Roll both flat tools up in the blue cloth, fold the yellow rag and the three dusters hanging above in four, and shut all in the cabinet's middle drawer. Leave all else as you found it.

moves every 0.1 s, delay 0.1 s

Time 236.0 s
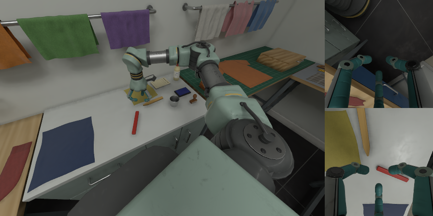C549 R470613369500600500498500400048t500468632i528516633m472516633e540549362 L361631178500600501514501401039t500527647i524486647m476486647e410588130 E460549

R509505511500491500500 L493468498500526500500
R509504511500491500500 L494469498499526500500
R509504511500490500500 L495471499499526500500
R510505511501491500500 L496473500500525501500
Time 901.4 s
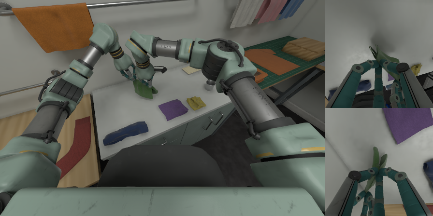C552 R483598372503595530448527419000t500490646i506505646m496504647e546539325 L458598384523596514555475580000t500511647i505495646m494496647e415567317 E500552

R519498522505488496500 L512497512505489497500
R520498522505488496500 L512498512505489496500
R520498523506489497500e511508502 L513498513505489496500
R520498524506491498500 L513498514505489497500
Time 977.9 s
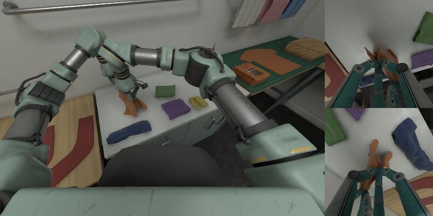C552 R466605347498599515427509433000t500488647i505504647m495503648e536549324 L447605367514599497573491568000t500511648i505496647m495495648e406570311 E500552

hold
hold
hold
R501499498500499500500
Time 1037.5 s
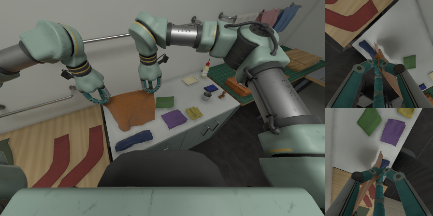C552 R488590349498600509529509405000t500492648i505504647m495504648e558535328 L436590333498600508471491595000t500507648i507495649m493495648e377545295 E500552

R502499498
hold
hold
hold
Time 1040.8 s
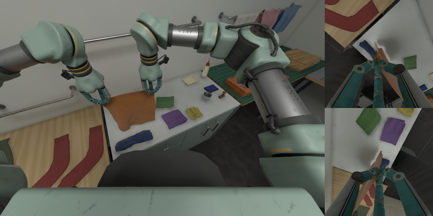C552 R488590348498600508528509404000t500492648i505504647m495504648e558535328 L436590332497600508471491595000t500507648i505494648m493495648e377545295 E500552

R510499499500503500500 L509499503500502500500 B500499509
R512498499501503500500 L511499504501503500500 B500499511
R515498499501504500500 L513499506501504500500 B500499514
R518498500500504500500 L515498507500504500500 B501499516
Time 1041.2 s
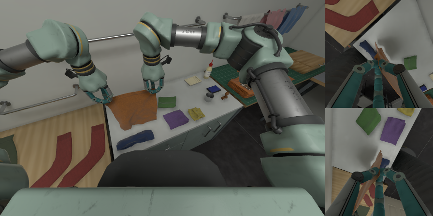C552 R491590348498600509526509404000t500492648i505504647m495504648e561535328 L439590334498600509473491596000t500507648i505494648m493495648e379545297 E500552

R519499499500505500500 L517498508500505500500 B501499518
R521499500500505500500 L518498509500505500500 B500499520
R523499499500505500500 L520499509500506500500 B500499521
R524498498500506500500 L521498508501506500500 B500499522
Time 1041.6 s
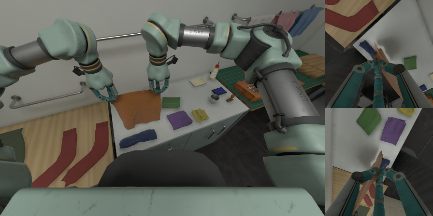C552 R496590349498600509521509403000t500492648i505504647m495504648e565535327 L443590337498600508478491597000t500507648i505494648m493495648e383545301 E500552

R525498498500506500500 L523498509501506500500 B501499523
R526499498500506500500 L524498510500506500500 B500499524
R526499498500506500500 L524499510500506500500 B500499525
R527499497500507500500 L525499509500506500500 B500499525
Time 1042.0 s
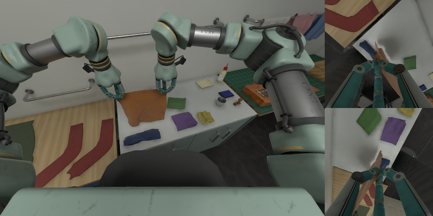C551 R505588346499600509515509401000t500492648i505504647m495504648e573533324 L451588338499600509485491598000t500507648i505494648m493495648e389543304 E500552

R526499496500507500500 L525499507501506500500 B501499524
R525499496500506500500 L525498507500506500500 B501499524
R525499496500506500500 L524498507500506500500 B500499523
R524499495500506500500 L523498507500506500500 B500498522
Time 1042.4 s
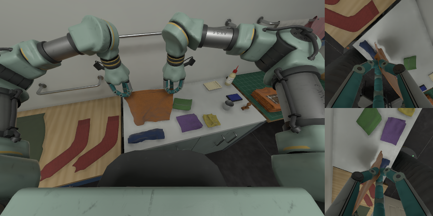C552 R508586344500600509506509401000t500492648i505504647m495504648e576531319 L455586340499600509493491599000t500507648i505494648m494495648e391541309 E500552

R522498494500506500500 L521499505501506500500 B500499520
R521498494500505500500 L520498504501506500500 B501499519
R519499495500505500500 L519499504501505500500 B500499517
R516499496500504500500 L516499504500504500500 B500499515
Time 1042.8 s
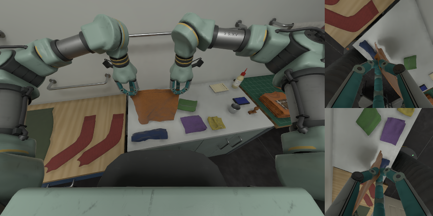C552 R516586342500600509500509400000t500492648i505504647m495504648e583532317 L462586342500600509500491600000t500507648i505494648m493495648e397541312 E500552

R514499496500504500500 L515499503500503500500 B500500513
R512498496 L512498501500503500500 B501500511
R509499497500502500500 L509498501 B500499508
R507499497 L506499500500502500500 B500499506
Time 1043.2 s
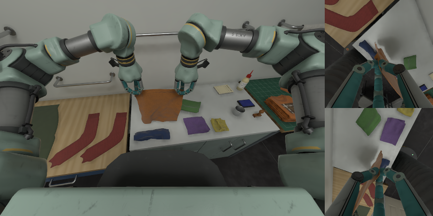C552 R522589342500600509496509400000t500492648i505504647m495504648e589535316 L468589343500600509503491600000t500507648i505494648m493495648e403544314 E500552

R505499497500501500500
hold
hold
L500498499
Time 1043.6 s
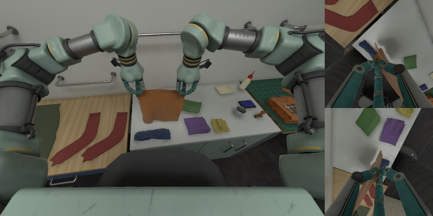C552 R523589341501600509495509401000t500492648i505504647m495504648e590535315 L469589343500600509505491599000t500507648i505494648m493495648e404544315 E500552

hold
hold
L500499498
hold
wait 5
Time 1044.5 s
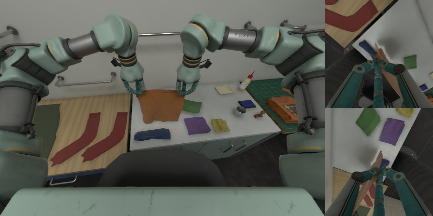C552 R523589341501600509495509401000t500492648i505504647m495504648e590535315 L470589343500600509505491599000t500507648i505494648m493495648e404544315 E500552

hold
R500499503501500500500 L500498503501499500500
R499499508502499500500 L499498507502499500500
R498499517503498500500 L498498515504498500500
R498499524505497500500 L497498521505497500500
R497499530506496500500 L496498526507496500500
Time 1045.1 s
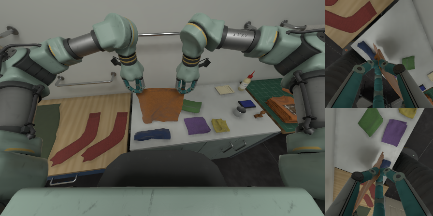C552 R523589346500599512497512401000t500492648i505504647m495504648e589535316 L469589347500599512503488599000t500507648i505494648m494495648e405545315 E500552

R497499533507496500500 L496498528507495500500
R497500533507495500500 L496498528508495500500
R497500533507495500500 L497498528508495500500
R497501533507495500500 L497498528508496500500
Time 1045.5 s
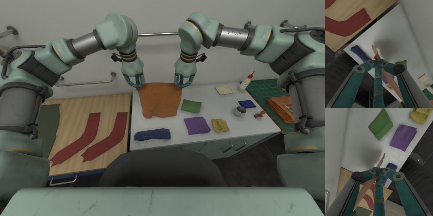C552 R522589357500598519502519402000t500492648i505504647m495504648e586535317 L468588357499598520497480598000t500507648i505494648m494495648e406547316 E500552

R497500533506496500500 L497498529507496500500
R497501534506496500500 L497499529507496500500
R497501534507496500500 L497500529507497500500
R498501534507497501500 L497500528507498500500
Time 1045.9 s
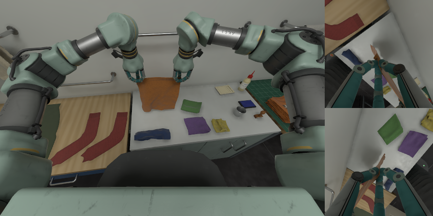C552 R521590368499597525507525403000t500492648i505504647m495504648e583536318 L467588367498596527493473596000t500507648i505494648m494495648e409549317 E500552

R498502533507499501500e492506503 L497501528506499500500e512517505
R498503533506500501500e484510507 L497502528506500500500
R497503533506500500500 L497503528505500501500
R498504531506500500500 L497504527505500501500
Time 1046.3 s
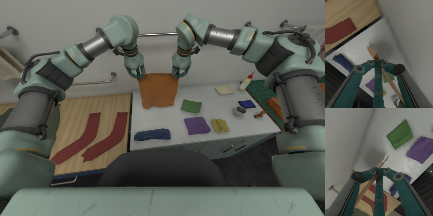C552 R520591378497595531507531405000t500492648i505504647m495504648e580537319 L466589376498595532493468594000t500507648i505494648m494495648e411553318 E500552

R498503528506500500500 L498503525505500501500
R499502522 L499502519504500500500
R499501515503500500500 L500501513504500500500
R499500508 L500500507
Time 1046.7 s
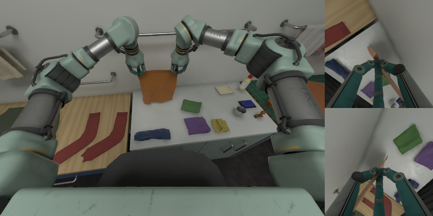C552 R523588393497593536509536407000t500492648i505504647m495505648e579536327 L469586389497593536492464593000t500507648i505494648m494495648e419553323 E500552

hold
R500499500501500500500
hold
hold
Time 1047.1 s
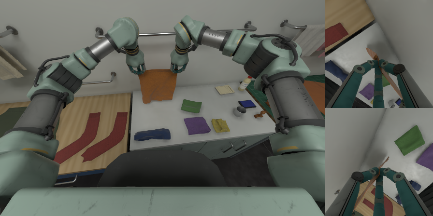C552 R523588395497593537509537408000t500492648i505504647m495505648e579536327 L469587390496593538492462592000t500507648i505494648m494495648e420553323 E500552

hold
hold
L499498498
R499499498
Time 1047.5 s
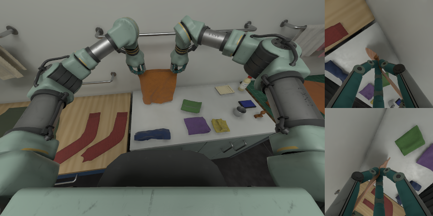C552 R523588395497593537509537408000t500492648i505504647m495505648e579536327 L469587390496593538492462592000t500507648i505494648m494495648e420553323 E500552

hold
L499498498
hold
hold
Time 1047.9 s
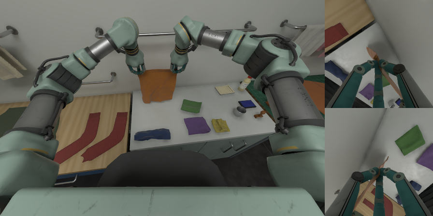C552 R522588395497593537509537408000t500492648i505504647m495505648e578536327 L469587390496593538492462592000t500507648i504494648m494495648e419553323 E500552

hold
hold
hold
hold
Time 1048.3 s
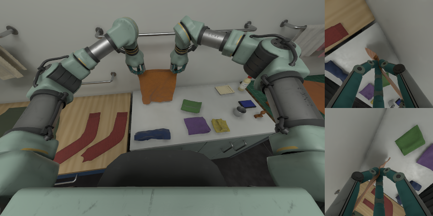C552 R522588395497593537509537408000t500492648i505504647m495505648e578536327 L469587390496593538492462592000t500507648i504494648m494495648e419553323 E500552

hold
hold
hold
R501500497 L501500496
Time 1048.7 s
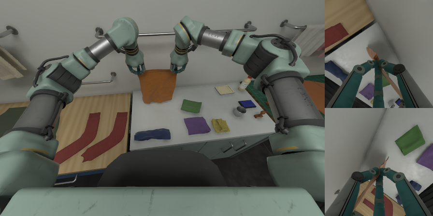C552 R522588395497593537509537408000t500492648i505504647m495505648e578536327 L469587390496593538492462592000t500507648i504494648m494495648e419553323 E500552

R501502495 L501503494
R501506491 L501507490
R501510487 L501510487
R502514483 L501513483
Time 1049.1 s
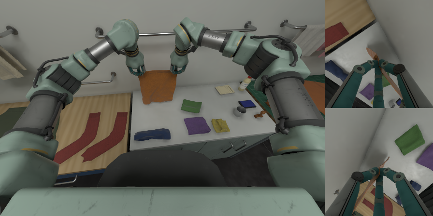C552 R522590393497593537509537408000t500492648i505504647m495505648e580537327 L469589388496593538492462592000t500507648i504494648m494495648e418555323 E500552

R502515479 L501514480
R502515477 L501515476
R502514475 L502514474499500500500
R503512473 L502512472
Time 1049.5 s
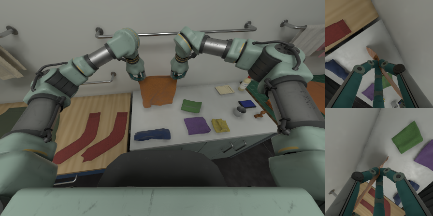C552 R523595386497593537509537408000t500492648i505504647m495505648e584540326 L469594381497592538492462592000t500507648i504494648m494495648e414557321 E500552

R503511472 L502510472
R503510471 L502510471
R502510471 L502510471
R503511472 L502511471
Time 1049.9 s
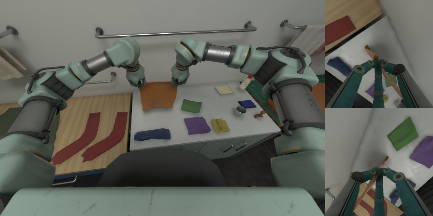C552 R524599378497593537509538408000t500492648i505504647m495505648e589542325 L470598373497593537492462592000t500507648i504494648m494495648e410559319 E500552

R502512473 L503512473499500500500
R503514474499500500500 L502514474
R502516474498500500500 L502516475498500500500
R502517475 L502517475e497514496
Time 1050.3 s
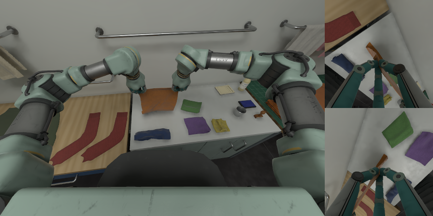C552 R525603371497593537509537408000t500492648i505504647m495505648e592544324 L471602365497593537492463593000t500507648i504494648m494495648e408560318 E500552

R502518476498500500500 L502518476498500500500
R502519477 L502519476
R502520477498500500500 L501519477498500500500
R502520478498500500500 L501520478498500500500
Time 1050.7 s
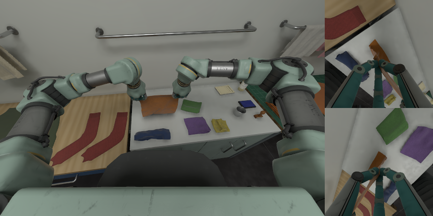C552 R521615357497594535508535407000t500492648i505504647m495505648e590552317 L468613353497594535493465593000t500507648i504494648m494495648e402569313 E500552

R502520479497500500500 L501520480497500500500
R502521480497500500500 L502521480497500500500
R502522481497500500500 L502521481497500500500
R502523482497500500500 L502522481497500500500
